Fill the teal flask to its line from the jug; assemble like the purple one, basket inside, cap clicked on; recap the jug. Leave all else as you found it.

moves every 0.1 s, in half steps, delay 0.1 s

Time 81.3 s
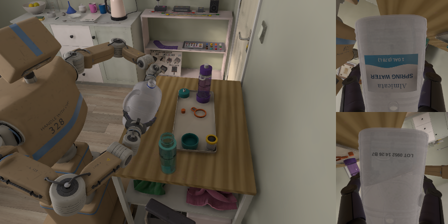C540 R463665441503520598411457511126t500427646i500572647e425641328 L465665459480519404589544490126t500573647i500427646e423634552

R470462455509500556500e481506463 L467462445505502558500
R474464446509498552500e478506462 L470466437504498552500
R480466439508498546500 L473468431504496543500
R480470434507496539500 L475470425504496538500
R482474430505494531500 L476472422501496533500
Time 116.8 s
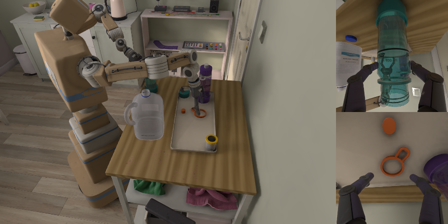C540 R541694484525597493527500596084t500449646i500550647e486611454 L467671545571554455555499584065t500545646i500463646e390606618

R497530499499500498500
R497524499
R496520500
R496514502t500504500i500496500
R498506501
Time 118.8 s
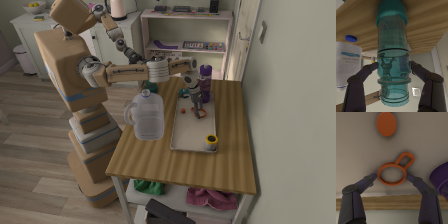C540 R542702484525596494527499596065t500459646i500541646e487616454 L467671545571554455555499584065t500545646i500463646e390606618

Ri500489499
hold
hold
R495490498
R495480498
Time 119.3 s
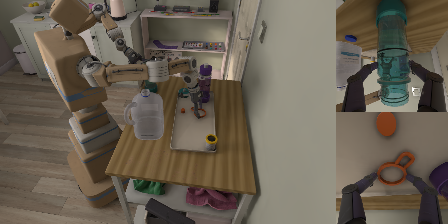C540 R542702484525596494527499596064t500459646i500540646e487616454 L467671545571554455555499584065t500545646i500463646e390606618

R496470500
R494460501500496500500
R490442498500492500500
R484426499500484500500e490458489
R466410504498468501500e482448473
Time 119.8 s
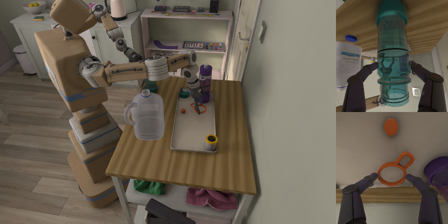C540 R541692484526596495522500597064t500459646i500540646e486612452 L467671545571554455555499584065t500545646i500463646e390606618

R448398509498452501500e474442462
R432400517500442500500e467440458
R420408528498438501500e467444466
R413416540498440501500e468444482
R410422553499444503500e473450496
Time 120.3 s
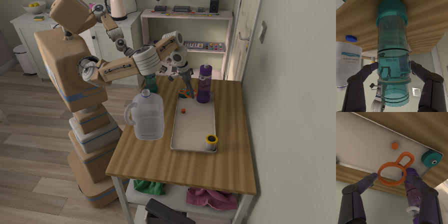C540 R522665490526596508470500595064t500459646i500540646e476594440 L467671545571554455555499584065t500545646i500463646e390606618

R408430565499448503500e479456511
R406440575499450503500e477450525
R407450582499454503500e478450536
R406456589501454502500e484456544
R406464593501454502500e489464553
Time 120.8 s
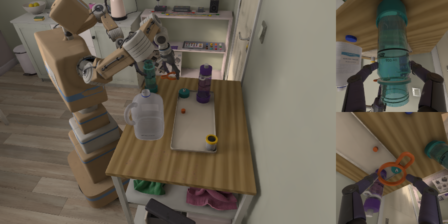C540 R501651508521596517434501576064t500459646i500540646e471583444 L467671545571554455555499584065t500545646i500463646e390606618

R409472594501456502500e491470561
R409478599499456503500e491474570
R412482599500458504500e489476575
R415492593502460504500e495488574
R427500580503466501500e501500567
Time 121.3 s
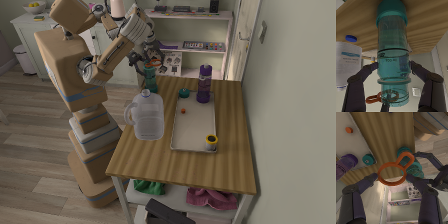C540 R478646532512597522411501545064t500459646i500540646e467574460 L467671545571554455555499584065t500545646i500463646e390606618

R444510562501472502500
R463516542501478502500
R479512520
hold
hold
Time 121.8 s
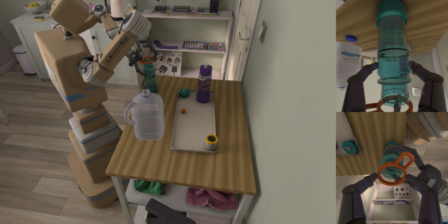C540 R468649544507597524404500527064t500459646i500540646e467575472 L467671545571554455555499584065t500545646i500463646e390606618

R498498501
hold
R498500501
R498502501
R498512501
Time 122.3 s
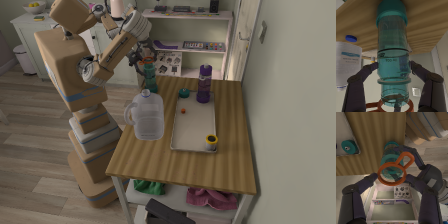C540 R468649544507597525404500527064t500459646i500540646e467575472 L467671545571554455555499584065t500545646i500463646e390606618

R498524501
R498528501
R497528499
R497528499
R497524499
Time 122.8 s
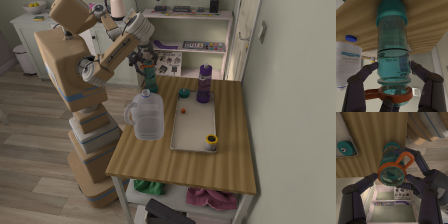C540 R468656544507597525404500527064t500459646i500540646e470578473 L467671545571554455555499584065t500545646i500463646e390606618

R497514499
hold
hold
hold
hold
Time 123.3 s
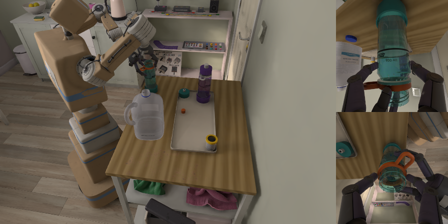C540 R468659544507597525404500527064t500459646i500540646e471580474 L467671545571554455555499584065t500545646i500463646e390606618

hold
hold
hold
hold
R496496502t500504500i500494500
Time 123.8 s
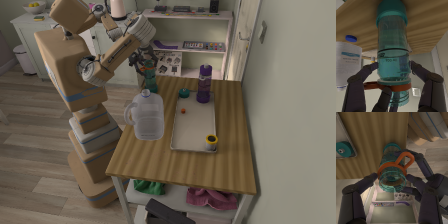C540 R468659544507597525404500527064t500459646i500540646e471580474 L467671545571554455555499584065t500545646i500463646e390606618

R496494502t500501500i500499500
Rt500498500i500502500
R497496499t500496500i500504500
Rt500492500i500508500
R497494499i500508500
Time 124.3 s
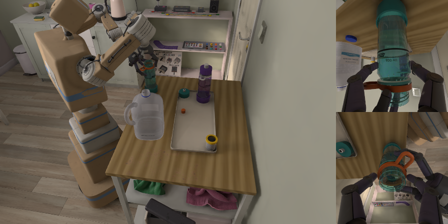C540 R468659545507597525404500527069t500456646i500543646e471580474 L467671545571554455555499584065t500545646i500463646e390606618

R497482499i500505500
R500464496
R511448483501502497500e484476477
R523438466502506495500 L496500500
R540450443501512493500
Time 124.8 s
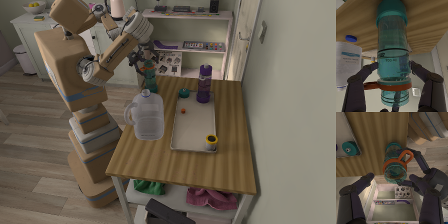C540 R471650542509596525404501528081t500451646i500549647e469576471 L467671545571554455555499584065t500545646i500463646e390606618

R557472423502516490500t500505500i500495500
R570496408503518489500
R577514400505520488500e509534408
R578528397505522488500t500503500i500496500
R575536401504522487500t500501500i500499500
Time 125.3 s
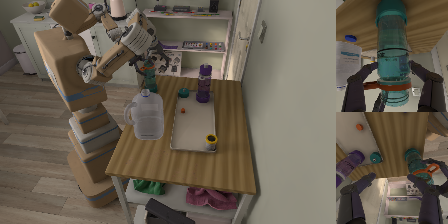C540 R489648519521594527410507543072t500455646i500544647e469579449 L467671545571554455555499584065t500545646i500463646e390606618

R574540403504520487500i500495500
R574544403505520488500i500501500
R572546404506520490500i500501500e496574426
R576550403506520490500
R577548404507520487500
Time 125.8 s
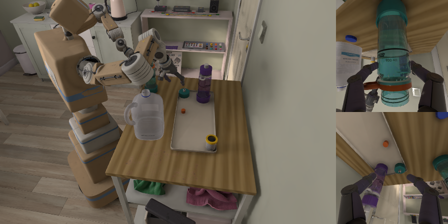C540 R510660493534590528420512559070t500456646i500543647e470598426 L467671545571554455555499584065t500545646i500463646e390606618

R578548403506520490500
R578544403507520492500
R578542403507520492500
R579538401507520492500
R577532400506520495500
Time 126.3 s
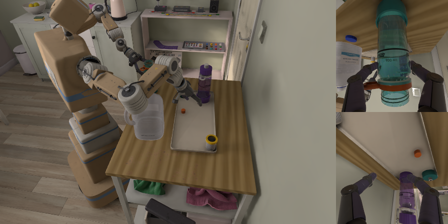C540 R531673468544585528432511573071t500456646i500543647e465620412 L467671545571554455555499584065t500545646i500463646e390606618

R578528394507518496500
R570522392505514497500
R554514382504510498500
R531506381
R505502392499514503500
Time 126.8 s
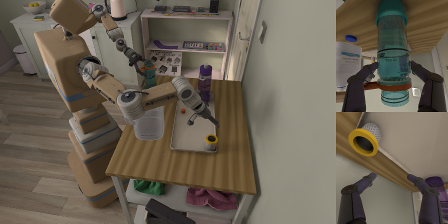C540 R549680439548583528441506581071t500456646i500543647e463625410 L467671545571554455555499584065t500545646i500463646e390606619

R485500406500526509500
R483500446503534510500
R488500477505538509500
R495498494501526506500
R497496499499512503500
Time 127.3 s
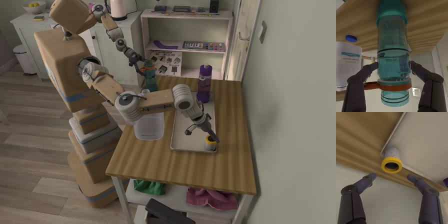C540 R547682422547586519463500593071t500456646i500543647e461627409 L467671545571554455555499584065t500545646i500463646e389606619

R498494501500502500500
hold
R496496500
R496498500
R496512500
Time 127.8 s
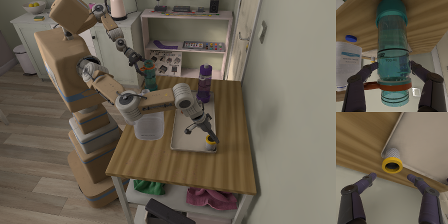C540 R547682422547587518464500593071t500456646i500543647e462626409 L467671545571554455555499584065t500545646i500463646e389606619

R496528500
R496532500
R496528500t500505500i500495500
R496514502
R494504501t500505500i500495500
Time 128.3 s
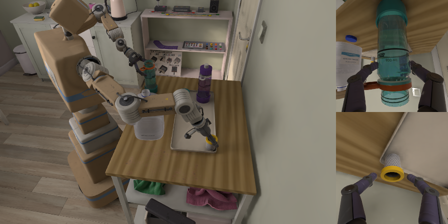C540 R547689421547587518464500593067t500458646i500542647e461628408 L467671545571554455555499584065t500545646i500463646e389606619

Rt500505500i500495500
Rt500505500i500495500
Rt500505500i500495500
Rt500505500i500495500
Rt500505500i500495500
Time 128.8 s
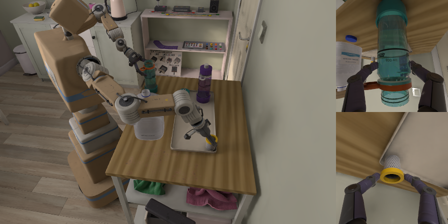C540 R547690422547587518464500593053t500465646i500535647e460629408 L467671545571554455555499584065t500545646i500463646e389606619

Rt500499500i500499500
Rt500504499i500492499
Rt500509498i500485497
Rt500515497i500479495
Ri500481495
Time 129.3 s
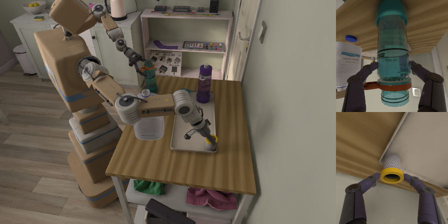C540 R547690422547587518464500593049t500467646i500532647e460629408 L467671545571554455555499584065t500545646i500463646e389606619

Rt500515497i500480495
hold
hold
R495482507500498500500i500479495
R490466516500494500500
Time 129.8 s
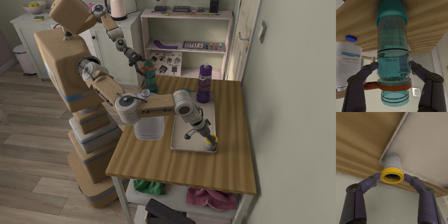C540 R547690422547587518464500593047t500468646i500532646e460629408 L467671545571554455555499584065t500545646i500463646e389606619

R482456539500486500500
R473454561500476500500
R465456585500464500500
R457458601500456500500
R452456608500450500500
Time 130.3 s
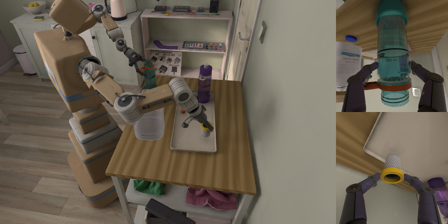C540 R541679437542586527445501584047t500468646i500532647e461627408 L467671545571554455555499584065t500545646i500463646e389606619

R449454612501448502500
R448454610501448502500
R448450608501448502500
R445448603503450501500
R440446603503452501500
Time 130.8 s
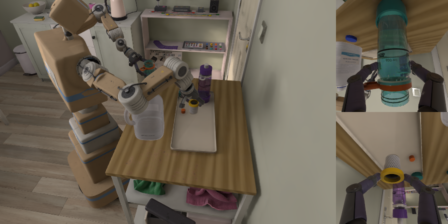C540 R528667466526587542414501550047t500468646i500532647e465621412 L467671545571554454555499584065t500545646i500463646e390606619

R438444602501456502500
R435444601501458502500e522446538
R433444597501462502500e514440536
R431444594503466501500e510440537
R429444593503468501500e511444544
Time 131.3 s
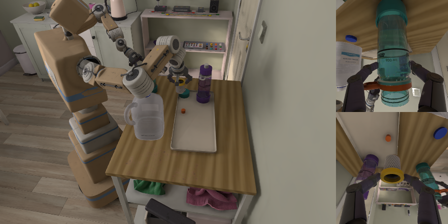C540 R511654493508587549401501515047t500468646i500532647e470608420 L467671545571554455555499584065t500545646i500463646e390606618

R428444591501470502500e512446550
R425444595501470502500e513448556
R424448593503470501500e511452560
R423448591503468501500
R421450592501468502500
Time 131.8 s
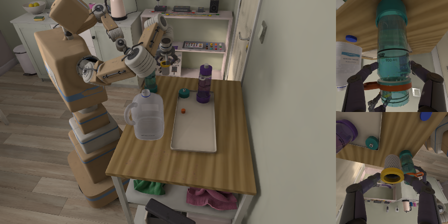C540 R492640517494587549401501487047t500468646i500532646e472594433 L467671545571554455555499584065t500545646i500463646e390606618

R422456594501466502500
R423464591503462501500
R429478581503456501500
R442494566503456501500
R464510543503460501500
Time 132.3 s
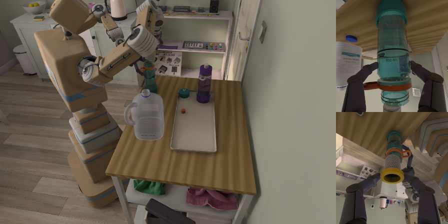C540 R473632540477587544411500454047t500468646i500532646e473583454 L467671545570554454555499584065t500545646i500463646e390606618

R479520524500466500500
R491514509500482500500
hold
hold
R497498499502500499500
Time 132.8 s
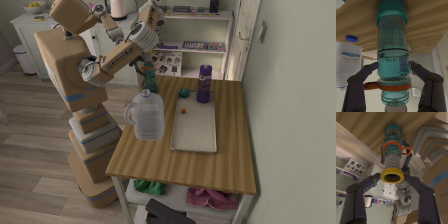C540 R469635544469587539422500437047t500468646i500532646e474583463 L467671545570554454555499584065t500545646i500463646e390606618

hold
hold
R496498500
R495502498
R495516498
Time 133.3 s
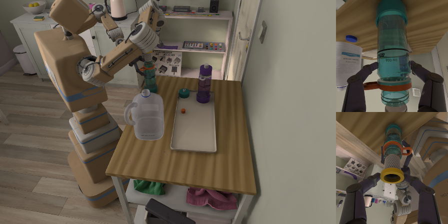C540 R469635544469586539422500437047t500468646i500532646e474583462 L467671545570554454555499584065t500545646i500463646e390606618

R496532500
R498544501
R497550499
R496544500
R496534500
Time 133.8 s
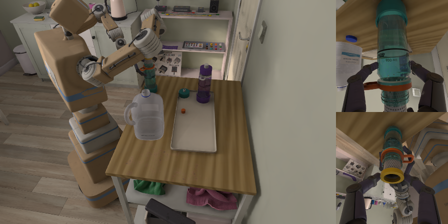C540 R469646544469586539422500437047t500468646i500532646e478589461 L467671545570554454555499584065t500545646i500463646e390606618

R497526499
R497518499
hold
R496500502
hold
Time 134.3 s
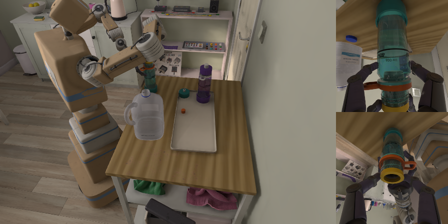C540 R469652544469586539422500437047t500468646i500532646e480592460 L467671545570554454555499584065t500545646i500463646e390606618

hold
hold
R497496499t500507499i500489498
Rt500499500i500499500
R497494499t500498500i500502500
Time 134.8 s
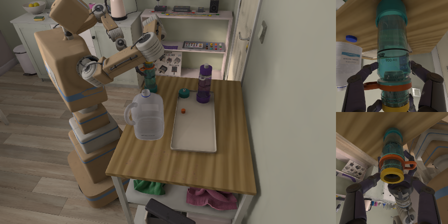C540 R469652544469586539422500437048t500467646i500532647e480592461 L467671545570554454555499584065t500545646i500463646e390606618

Rt500496500i500504500
Rt500492500i500509500
R498496501498500501500t500498500i500503500
R502486499497502499500t500489500i500512500
R510474497495508498500t500490500i500510500
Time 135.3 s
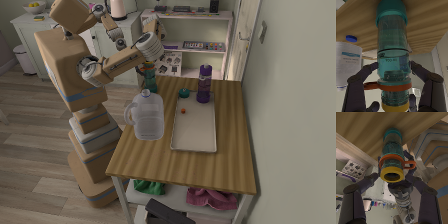C540 R469651544469587539422500438061t500461646i500539647e480592461 L467671545570554454555499584065t500545646i500463646e390606618

R530466493485520497500
R553466489477532494500
R571474486470550491500e468452548
R585486486469566487500e461450556
R588504488471576483500e469468558
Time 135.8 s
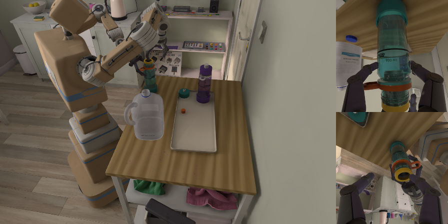C540 R483645541483594529407495465081t500451646i500548647e475583467 L467671545570554454555499584065t500545646i500463646e390606618

R584522493476580479500e485492557
R580542493483586475500
R571556495489586474500
R564570489496584475500
R558578486502580477500
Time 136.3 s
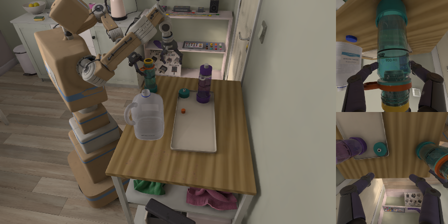C540 R506655539517598513408511538081t500451646i500549647e472582479 L467671545570554454555499584065t500545646i500463646e390606618

R552588475503580480500
R545592470506578486500
R535590468512582494500
R526580471518586500500e522556511
R517564480520584503500e515548512
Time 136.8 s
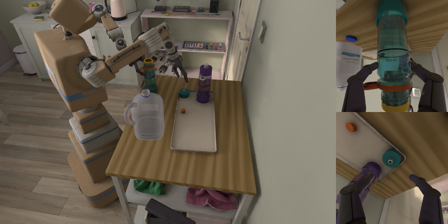C540 R519678532532595498460515591081t500451646i500549647e479596484 L467671545570554454555499584065t500545646i500463646e390606618

R508548489521576505500e509536513
R502532495516560505500e504522512
R498520496512542505500e503518510
R497508499506522504500e501512506
R497500499503508501500
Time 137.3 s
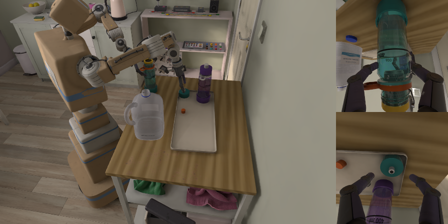C540 R521689529525597496515501599081t500451646i500549647e481604486 L467671545570554454555499584065t500545646i500463646e390606618

hold
hold
R497512499
R496528497
R496534497
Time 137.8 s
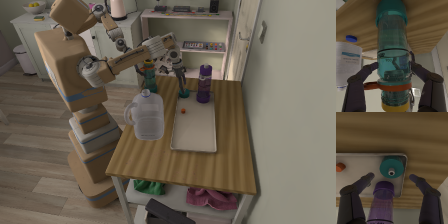C540 R521691529525597496516500599081t500451646i500549647e482605486 L467671545570554454555499584065t500545646i500463646e390606618

R496532500
R496528500
R497522499t500506500i500495500
R497514499
hold
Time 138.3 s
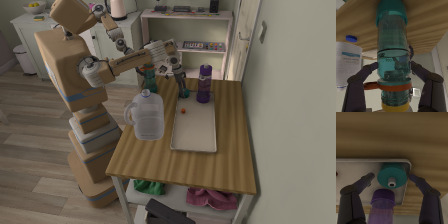C540 R521700529525597496516500599077t500453646i500547647e483611487 L467671545570554454555499584065t500545646i500463646e390606618

Ri500495500
R497498499t500501500i500495500
Rt500501500
Rt500504500i500495500
Rt500505500i500495500
